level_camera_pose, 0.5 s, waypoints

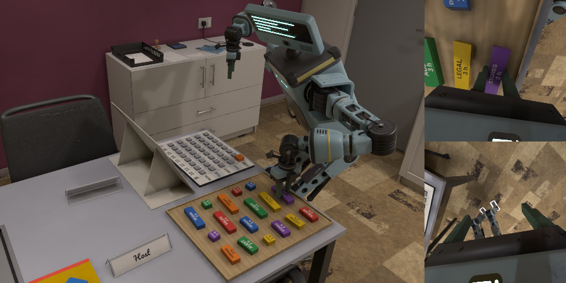R 128 715 2004, 1 100 -1, 16 1 99, 110. L 309 912 1215, 1 100 0, 88 -1 47, 30. Base. Camera 945, 2 50 87, 100 -4 0
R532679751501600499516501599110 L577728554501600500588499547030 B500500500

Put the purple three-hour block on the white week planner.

L565718566501600500587499549020
